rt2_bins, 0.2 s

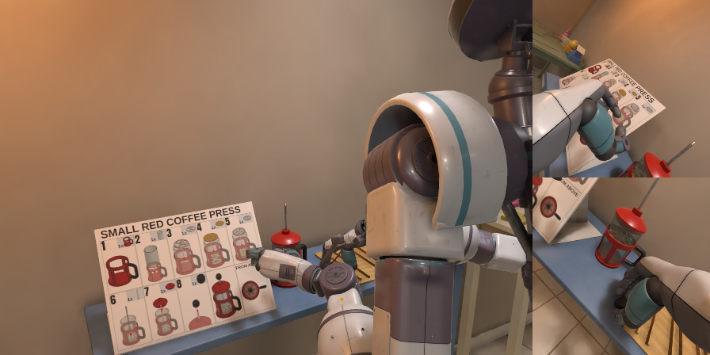R 553 106 25, 0 0 -100, 87 49 0, 32, tips 21 31 153, 34 83 155, 9 85 154. L 504 331 168, 98 -1 -20, -4 -99 -15, 9, tips 24 -37 133, 26 -79 135, 9 -54 93. Base. Camera -525 583 699, 93 -23 -29, -25 -97 -3

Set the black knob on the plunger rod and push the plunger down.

0 128 128 128 128 128 128 204 128 130 128 128 125 128 128 126 128 128 128 128 128 128 128 235 128 128 128 128 128 128 128 128 128 128 128 128
